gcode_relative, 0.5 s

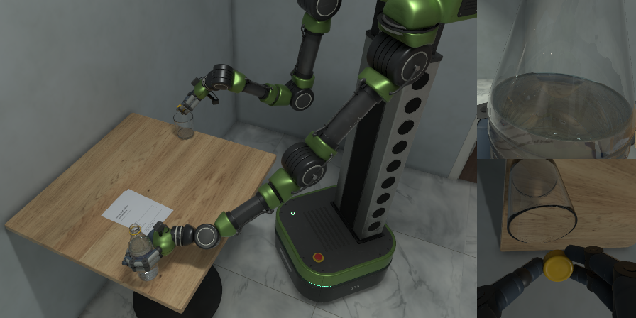R 584 -312 139, 73 -13 -67, 29 95 13, 21, tips 0 -20 145, 12 17 146, -12 19 146. L 886 292 98, 95 32 -1, 32 -95 0, 0, tips 0 0 140, 12 -2 133, -12 -2 132. Camera 764 980 1031, -22 -71 -67, -95 32 -3

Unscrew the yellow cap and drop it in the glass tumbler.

T1 G91 G1 X-3.1 Y-3.5 Z-23.8 A0.0 B0.0 C0.0 S5.7
T2 G91 G1 X0.3 Y-0.2 Z-0.5
T2 M100 (thumb) 0.0 29.6 12.5
T2 M100 (index) 0.0 -21.7 10.5
T2 M100 (middle) 0.0 -22.7 12.9
